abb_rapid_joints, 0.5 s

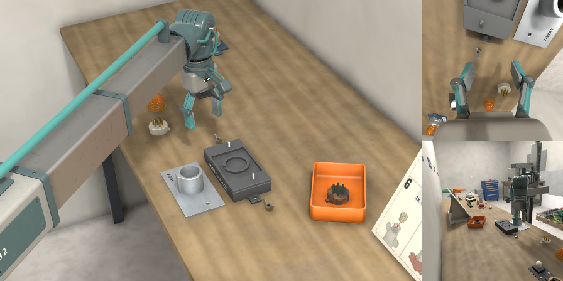R joints 47 90 219 219 0 -90 -64, 662 -656 91, -1 0 -100, -29 96 0, 66. Torso joints 650. Base. Camera -614 -218 971, 77 -27 -57, -38 -92 -7
MoveAbsJ [46.9,89.9,219.1,219.1,-0.3,-90.1,-63.5], vmax, fine, tool0;
g_MoveTo 65.8;
Set_torso [649.9];
Set_base [0.0,0.0,0.0];

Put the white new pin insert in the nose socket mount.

MoveAbsJ [39.0,88.7,237.2,237.2,-0.1,-88.4,-104.8], vmax, fine, tool0;
Set_base [-0.1,0.0,0.0];
